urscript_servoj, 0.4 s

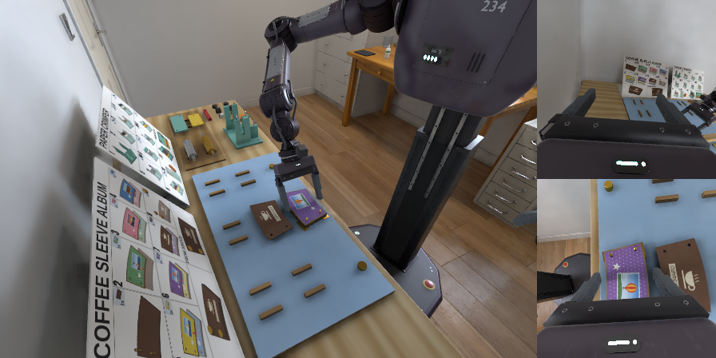R joints 45 66 -78 112 -41 -4 -133, 401 -149 42, 14 54 -83, 96 -27 -1, 94. L joints -29 6 51 131 -68 13 -140, 402 294 271, 86 -51 -7, -49 -86 14, 110. Torso joints 773. Base. Camera 803 205 571, -47 -60 -64, -77 64 -3
servoj([0.7929, 1.1588, -1.3527, 1.9531, -0.7218, -0.0646, -2.3241]) # right
rq_move(37) # right
servoj([-0.5084, 0.1045, 0.8876, 2.2936, -1.1820, 0.2194, -2.4405]) # left
rq_move(0) # left
set_torso([0.773])
set_base([0.000, 0.000, 0.0000])

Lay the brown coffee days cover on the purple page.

servoj([0.8379, 1.1767, -1.3182, 1.9811, -0.7859, -0.0417, -2.2784]) # right
set_base([0.000, 0.000, 0.0001])
